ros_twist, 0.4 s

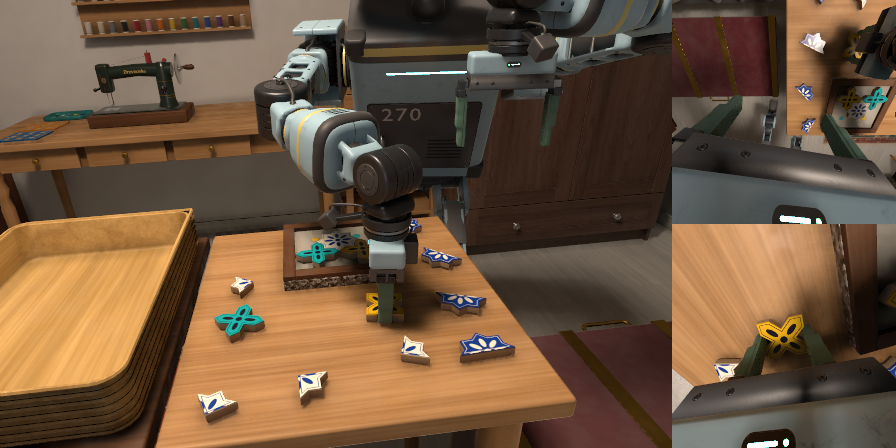R 645 -73 17, 1 -2 -100, -100 -7 0, 50. L 526 99 241, -1 1 -100, 0 -100 -1, 110. Base. Camera 1227 -52 432, -89 -14 -43, -13 99 -5

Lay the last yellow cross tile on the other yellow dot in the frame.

right_twist: {linear: {x: -0.033, y: -0.023, z: 0.108}, angular: {x: 0.00, y: 0.00, z: -0.06}}
right_gripper: {position: 0.038}
left_twist: {linear: {x: 0.000, y: 0.000, z: 0.000}, angular: {x: 0.00, y: 0.00, z: 0.00}}
left_gripper: {position: 0.110}
cmd_vel: {linear: {x: 0.000, y: 0.000}, angular: {z: 0.000}}
